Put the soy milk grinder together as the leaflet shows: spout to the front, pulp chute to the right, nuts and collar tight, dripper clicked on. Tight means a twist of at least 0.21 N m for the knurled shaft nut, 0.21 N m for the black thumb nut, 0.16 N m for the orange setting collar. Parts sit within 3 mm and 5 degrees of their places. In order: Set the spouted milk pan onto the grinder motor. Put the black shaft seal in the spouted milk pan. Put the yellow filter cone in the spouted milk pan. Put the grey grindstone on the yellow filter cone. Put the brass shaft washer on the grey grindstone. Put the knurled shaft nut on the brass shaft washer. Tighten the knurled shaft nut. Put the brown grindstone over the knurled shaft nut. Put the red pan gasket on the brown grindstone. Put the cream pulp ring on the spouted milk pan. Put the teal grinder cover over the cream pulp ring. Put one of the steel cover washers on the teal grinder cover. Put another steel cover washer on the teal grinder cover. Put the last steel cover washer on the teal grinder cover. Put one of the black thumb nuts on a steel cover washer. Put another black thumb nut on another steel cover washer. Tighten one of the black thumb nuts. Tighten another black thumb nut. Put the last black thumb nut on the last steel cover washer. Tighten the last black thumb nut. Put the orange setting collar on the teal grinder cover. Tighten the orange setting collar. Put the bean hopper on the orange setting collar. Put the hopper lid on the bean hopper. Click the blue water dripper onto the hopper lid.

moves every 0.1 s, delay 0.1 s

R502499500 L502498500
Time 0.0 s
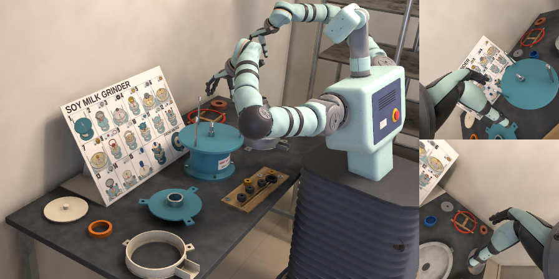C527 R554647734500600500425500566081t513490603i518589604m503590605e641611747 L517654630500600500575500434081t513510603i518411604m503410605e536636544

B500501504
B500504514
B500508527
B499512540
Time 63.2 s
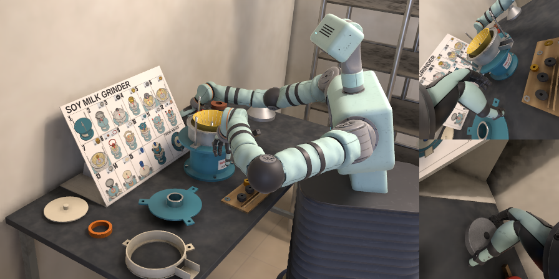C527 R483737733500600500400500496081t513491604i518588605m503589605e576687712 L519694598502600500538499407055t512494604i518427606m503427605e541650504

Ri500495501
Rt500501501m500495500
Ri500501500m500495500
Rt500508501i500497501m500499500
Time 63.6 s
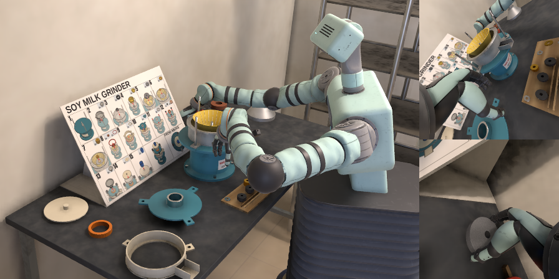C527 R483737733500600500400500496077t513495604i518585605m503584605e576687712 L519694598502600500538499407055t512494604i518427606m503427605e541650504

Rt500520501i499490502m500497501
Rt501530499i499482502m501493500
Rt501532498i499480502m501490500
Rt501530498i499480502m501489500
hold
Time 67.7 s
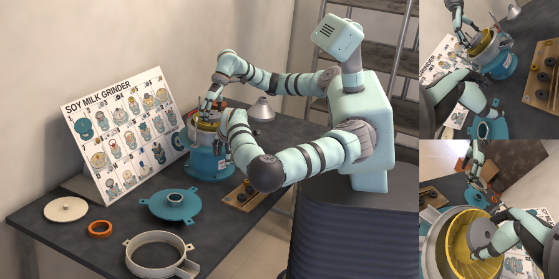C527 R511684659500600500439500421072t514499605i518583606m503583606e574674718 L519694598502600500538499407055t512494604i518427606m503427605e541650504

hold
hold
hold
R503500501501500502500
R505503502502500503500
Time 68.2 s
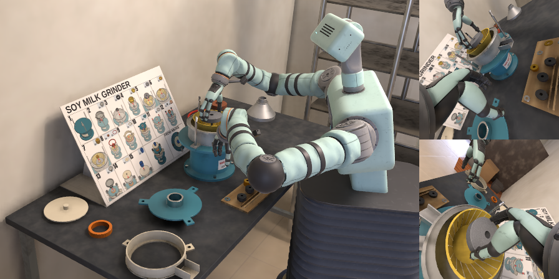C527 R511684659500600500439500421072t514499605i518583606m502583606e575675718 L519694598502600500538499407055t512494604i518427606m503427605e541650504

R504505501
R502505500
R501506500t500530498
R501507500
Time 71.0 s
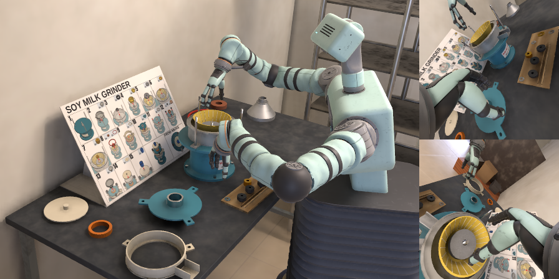C527 R512670659497600502439500421080t513492604i518584606m503587605e571665719 L516694578502600500538499407055t512494604i518427606m503427605e553647490

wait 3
L501498501
hold
L502499501
hold
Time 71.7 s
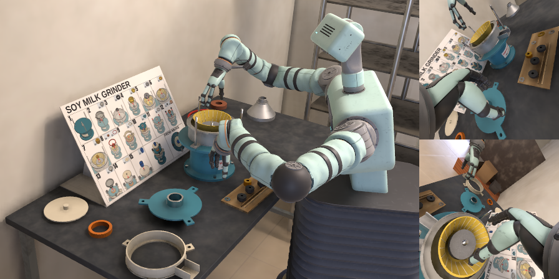C527 R512670659497600502439500421080t513492604i518584606m503587605e571665719 L516694578502600500538499407055t512494604i518427606m503427605e553647490

hold
hold
B498497501
B493487501
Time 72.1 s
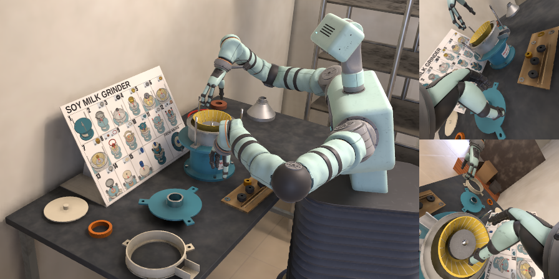C527 R512670659497600502439500421080t513492604i518584606m503587605e572665719 L516694578503600500538499407055t512494604i518427606m503427605e554647490

B487473500
R505498506 L504496505 B482461501
B478453501
B476451501
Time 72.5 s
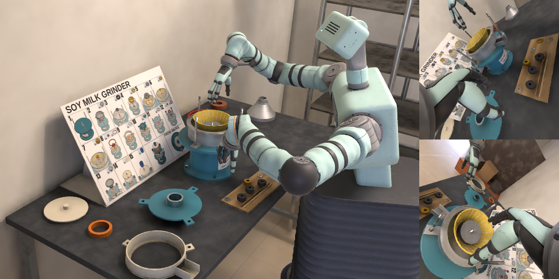C527 R522670674497600502439500421080t513492604i518584606m503587605e582665734 L526694593502600500538499407055t512494604i518427606m503427605e563646505

B477453501
B480459501
B485469500
B492483500
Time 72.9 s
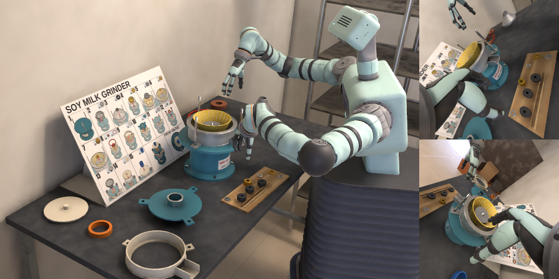C527 R533670691497600501439499420080t513492604i518584606m503587605e592665750 L538694610502600500538499408055t512494604i518427606m503427605e575647521

hold
hold
hold
hold
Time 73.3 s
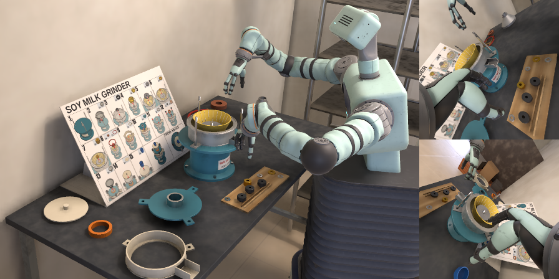C527 R533670691498600502439500420080t513492604i518584606m503587605e592665751 L537694610503600500538499408055t512494604i518427606m503427605e576647522

hold
hold
hold
hold
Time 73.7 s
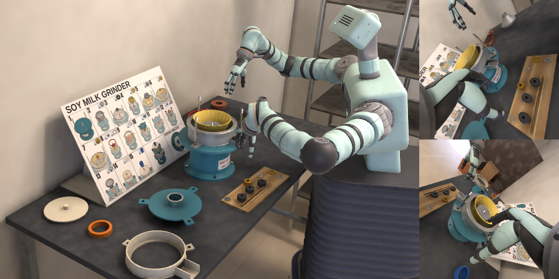C527 R533670692497600502439500420080t513492604i518584606m503587605e593665751 L538694611502600500538499408055t512494604i518427606m503427605e576647522

hold
hold
Lm500501500
Lt500504500i499495500m500509498
Lt500509501i497489500m501528483
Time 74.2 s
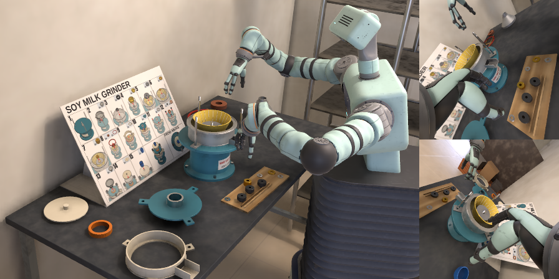C527 R533670691497600502439500420080t513492604i518584606m503587605e592665751 L538694610502600500538499408055t512495604i518427606m503428605e576647522

Lt501514499i496486498m501533467
Lt500512499i496490498m501524465
hold
hold
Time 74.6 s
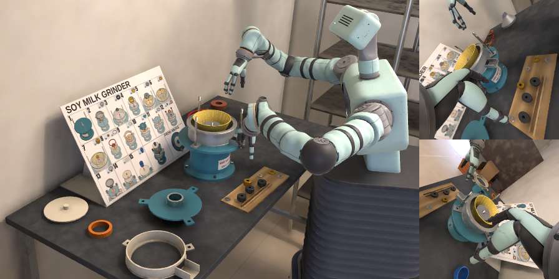C527 R533670691497600502439500420080t513492604i518584606m503587605e592665751 L538694610502600500538499408059t513509604i513412604m504462571e576647522

Lm501501495
Lm500500496
L505502504500503500500t500492500i500505501m500500497
L511509512500510500500t501488497i500510499
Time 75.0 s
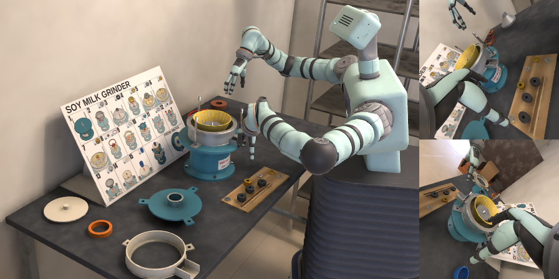C527 R533670691497600502439500420080t513492604i518584606m503587605e592665751 L538694610502600500538499407060t512510603i513412604m505463563e575647522

L518518522500516501500t500485490i500511494
L525526531500519501500t500487487i500512487
L530530536500520500500t500490490i500510488
L531531537501520500500t500496495i500509493
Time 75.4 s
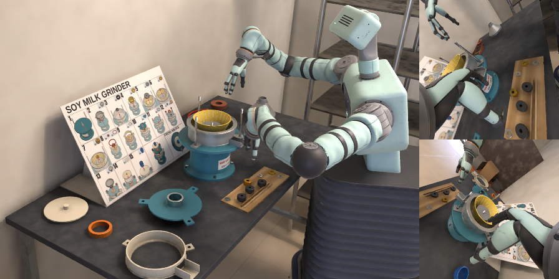C527 R533670691497600502439500420080t513492604i518584606m503587605e592665751 L547704622502600499514499401034t513492594i513428596m505463563e568657531

L531531537501520501500t500497498i500504498
L531532537501520501500t500497499i500500499
L532532537501521501500t500495499i500501499m500500499
L531531537501521501500t500499500i500501500
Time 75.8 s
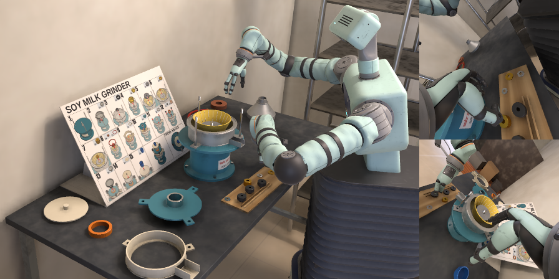C527 R533670691497600502439500420080t513492604i518584606m503587605e592665751 L560719639501600499482500402027t513487591i513433591m505463563e561672546

L527527532501519500500t500499500i500503500
L521520524501517500500t500498500i500504500m500500497
L514512515501512501500t500501500i500501500m500500501
L506504506500505501500i500499500m500500501
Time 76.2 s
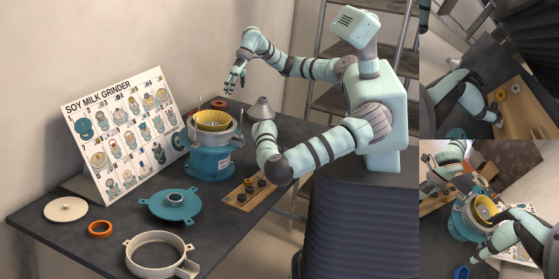C527 R533670692497600502439500420080t513492604i518584606m503587605e592665751 L570730652501600500456500410023t513485590i513436591m505463561e559680560

hold
hold
hold
L501509498
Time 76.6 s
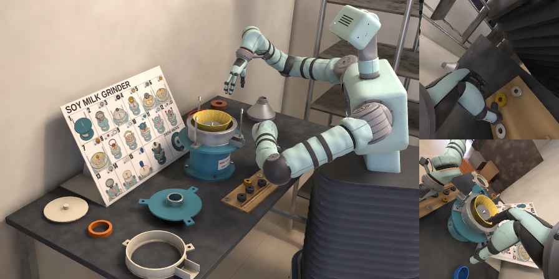C527 R533670692497600502439500420080t513492604i518584606m503587605e593665751 L570731653500600500454500411025t513487590i513435591m505463562e559680561

L501518497501500500500
L500519498
L500515499
L501508499
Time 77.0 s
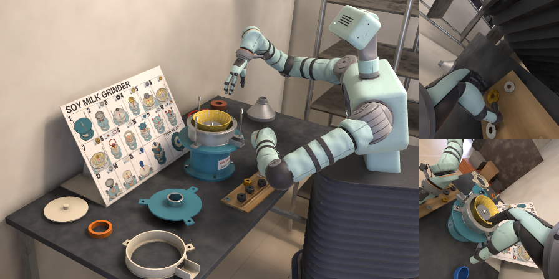C527 R533670692497600502439500420080t513492604i518584606m503587605e593665751 L570739652500600501454501411025t513487590i513435591m505463562e561685560

hold
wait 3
L501500500t500498500i500502500
Lt501495500i501505500
hold
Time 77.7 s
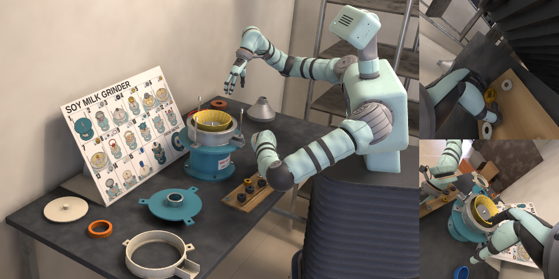C527 R533670692497600502439500420080t513492604i518584606m503587605e592665751 L570740652500600501454501411024t513486590i513436591m505463562e562686560

Li501504501
L500500499i500504501
Li500504501
Lt500497500i500505500
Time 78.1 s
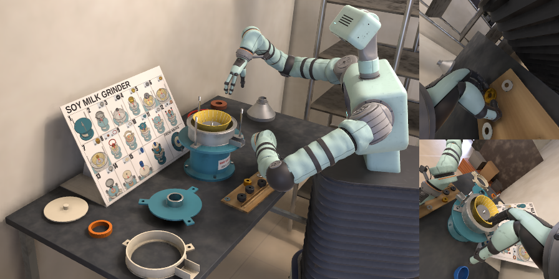C527 R533670692497600502439500420080t513492604i518584606m503587605e592665751 L570740652500600501454501411017t514482590i514441591m505463562e562686560

Lt500496500i500505500
Lt500501500i500501500
Lt500498499i500503499m500500499
L500501499t501496499i501504499m500500497
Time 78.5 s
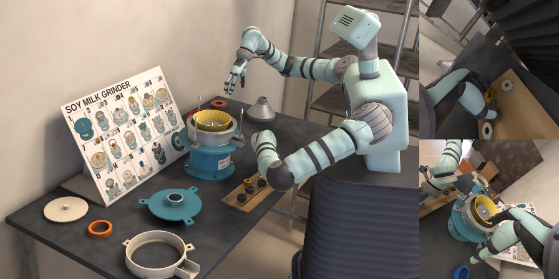C527 R533670692497600502439500420080t513492604i518584606m503587605e592665751 L570740652500600501454501411016t514481590i514443591m505463562e562686560

Lt501495499i501505499
Lt501495499m500500497
L501501499t501494498i501506498m500500497
Lt500494498i501507498
L501498500
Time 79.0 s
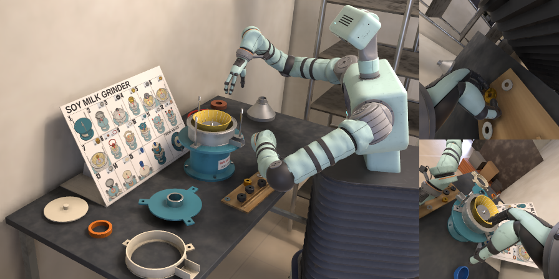C527 R533670692497600502439500420080t513492604i518584606m503587605e592665751 L570740652500600501454501411015t514480591i515443591m505463557e562686560

L501495500t500493497i501508497m500500497
L501492499
L501493499
Lt500494498i501507497m500499498
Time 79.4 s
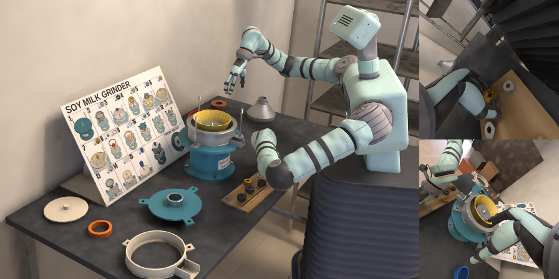C527 R533670692497600502439500420080t513492604i518584606m503587605e592665751 L570738652500600501454501411015t514480591i514443592m505463554e561685560

Lt500497498i500505498
Lt500498499i500504499
Lm500500501
L501502500
